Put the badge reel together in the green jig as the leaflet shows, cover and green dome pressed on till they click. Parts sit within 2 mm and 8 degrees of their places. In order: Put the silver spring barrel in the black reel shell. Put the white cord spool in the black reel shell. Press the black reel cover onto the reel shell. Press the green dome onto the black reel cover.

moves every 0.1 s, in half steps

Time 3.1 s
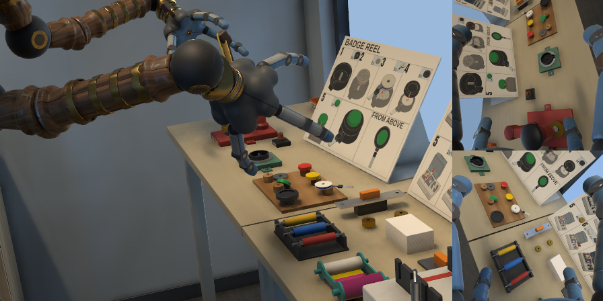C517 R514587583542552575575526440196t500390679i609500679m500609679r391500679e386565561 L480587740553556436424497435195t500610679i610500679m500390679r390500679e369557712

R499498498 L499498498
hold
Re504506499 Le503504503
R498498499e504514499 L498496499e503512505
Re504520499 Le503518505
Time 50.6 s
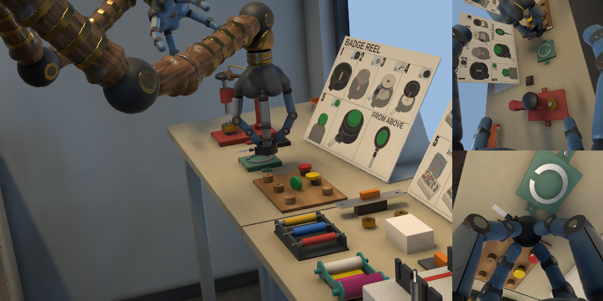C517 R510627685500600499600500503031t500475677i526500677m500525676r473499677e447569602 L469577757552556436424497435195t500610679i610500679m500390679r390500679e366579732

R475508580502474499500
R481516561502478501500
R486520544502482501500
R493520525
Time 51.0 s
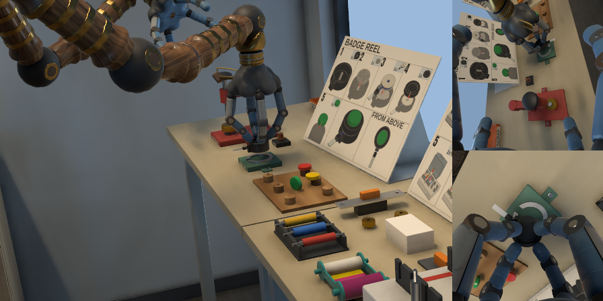C517 R506631699500600499598501519031t500475677i526500677m500525676r473499677e448562613 L469577757552556436424497435195t500610679i610500679m500390679r390500679e366579732

R498514508
R498506499502500499500
hold
hold
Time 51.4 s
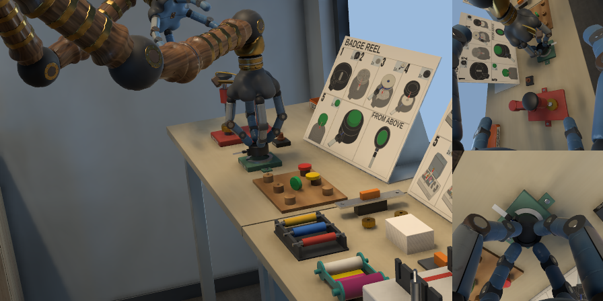C517 R505634701500600499598500521031t500475677i526500677m500525676r473499677e448562613 L469577756552556436424497435195t500610679i610500679m500390679r390500679e366579732

hold
hold
hold
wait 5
R499504498
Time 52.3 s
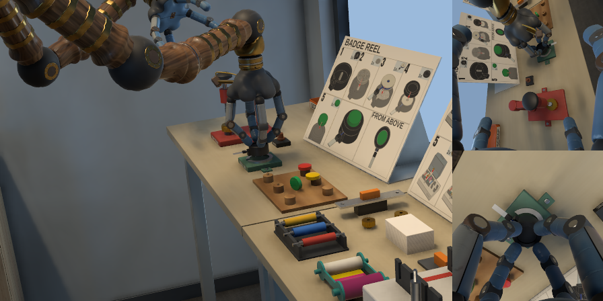C517 R505634701500600500598500521031t500475677i526500677m500525676r473499677e448562613 L469577757552556436424497435195t500610679i610500679m500390679r390500679e366579732

R499508496
R497508495502498501500
R497506497
R499506498500500500500
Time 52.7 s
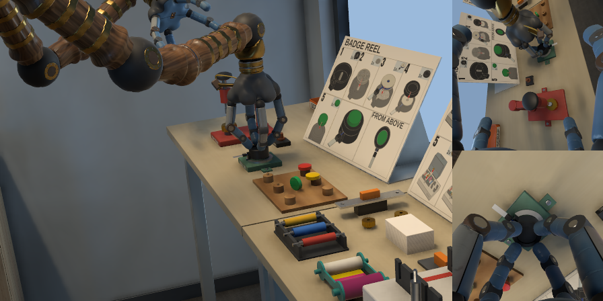C517 R505636701500600500598500522031t500475677i526500677m500525676r473499677e448563613 L469577757552556436424497435195t500610679i610500679m500390679r390500679e366579732

R499504498
R499506498
R499506498
R499504498
